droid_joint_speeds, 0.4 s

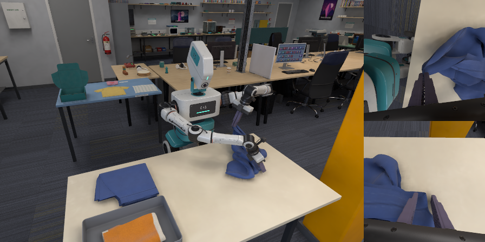R joints 81 -10 -80 43 -87 65 -30, 559 194 778, 5 52 -85, 98 -18 -5, 36. L joints 120 61 -90 128 -49 92 2, 276 175 946, -15 -24 -96, 92 33 -22, 3. Torso joints 215. Base. Camera 1289 -700 1635, -80 38 -46, 42 91 1

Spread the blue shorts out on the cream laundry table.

[0.00, -0.01, 0.00, -0.02, 0.01, 0.01, -0.01, 0.78, 0.00, 0.00, 0.00, 0.00, 0.00, 0.00, 0.00, 1.00, 0.000, 0.000, 0.000, 0.000]
